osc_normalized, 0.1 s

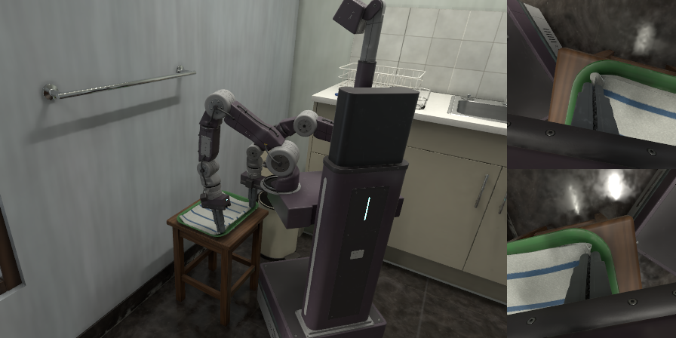R 329 213 492, 0 0 -100, -71 -71 0, 2. L 159 387 492, -17 -17 -97, 69 68 -25, 2. Camera -995 601 1296, 87 -25 -41, -25 -97 5

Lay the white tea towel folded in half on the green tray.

[0.010, 0.007, 0.005, 0.000, 0.000, 0.000, 0.73, 0.006, 0.007, 0.001, 0.000, 0.000, 0.000, 0.73]
